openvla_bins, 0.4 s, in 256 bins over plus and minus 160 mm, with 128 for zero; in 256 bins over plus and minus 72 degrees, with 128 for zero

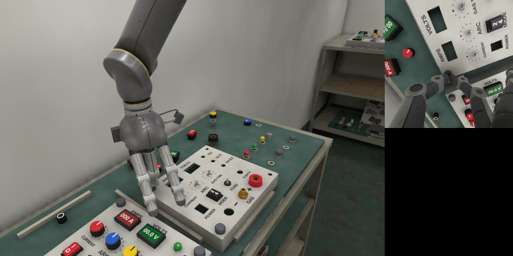R -103 122 644, 7 89 44, 42 38 -82, 0, tips 0 -11 176, 30 124 157, 0 9 179, -30 125 157. Base. Camera 501, -5 -88 -48

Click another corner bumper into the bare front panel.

129 139 135 128 128 128 0 128 130 127 128 120 134 128 124 126 128 121 133 128 128 128
